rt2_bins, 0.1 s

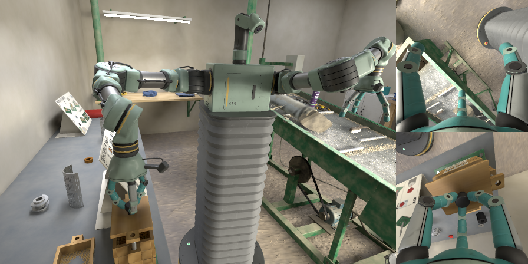R 514 -442 200, 0 0 -100, 75 -66 0, 22, tips 0 -18 145, 17 10 146, -16 10 146. L 293 429 382, 0 0 -100, 0 -100 0, 142, tips 0 82 147, 71 -41 147, -71 -41 147. Base. Camera 1006 -354 572, -93 16 -33, 16 99 3

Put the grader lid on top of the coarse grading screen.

0 128 129 127 127 128 129 242 128 128 128 128 128 128 128 128 128 128 128 128 128 128 128 0 128 128 128 128 128 128 128 128 128 128 128 128
